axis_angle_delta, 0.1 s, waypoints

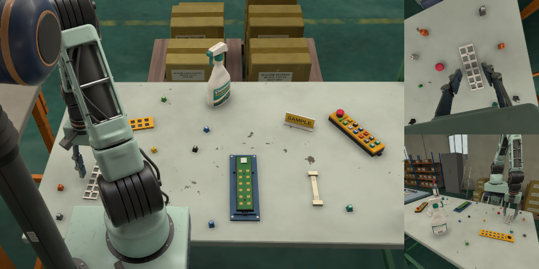R 331 196 43, -15 1 -99, 10 100 0, 59. Base. Camera -488 -180 1085, 68 4 -73, 3 -100 -3

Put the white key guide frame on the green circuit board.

position: 0.1 0.0 -0.2; rotation: 0.78 -0.56 -0.28 0.3; gripper: 5.8
base: 0.0 0.0 0.0
